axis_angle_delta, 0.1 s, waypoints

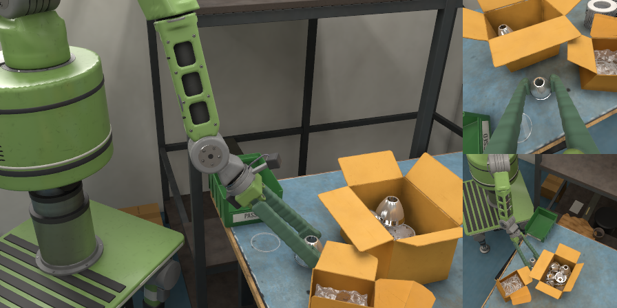R 96 -732 50, 31 -61 -73, -89 -46 1, 57. Camera -699 -991 729, 76 44 -48, 49 -87 -1

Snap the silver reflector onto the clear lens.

position: 0.9 6.4 1.2; rotation: 0.02 -0.05 1.00 7.9; gripper: 4.2
